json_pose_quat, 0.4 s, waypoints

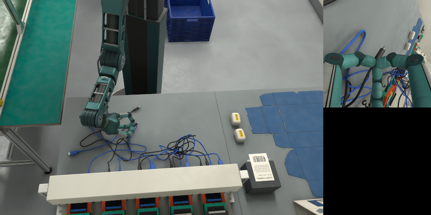R 370 164 56, -46 67 -59, 4 68 73, 2, tips 0 -12 136, 5 3 135, -8 5 137. Base. Camera 838 427 1086, -50 -15 -85, -35 94 4
{"arm": {"position": [0.370, 0.164, 0.056], "rotation": [0.225, 0.075, -0.888, -0.394], "gripper": 0.002, "thumb": [0.000, -0.012, 0.136], "index": [0.005, 0.003, 0.135], "middle": [-0.008, 0.005, 0.137]}, "base": [0.000, 0.000, 0.000]}

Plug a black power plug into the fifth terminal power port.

{"arm": {"position": [0.394, 0.116, 0.085], "rotation": [0.109, -0.060, -0.848, -0.515], "gripper": 0.000, "thumb": [0.000, -0.007, 0.132], "index": [-0.001, 0.000, 0.130], "middle": [0.001, 0.000, 0.131]}}
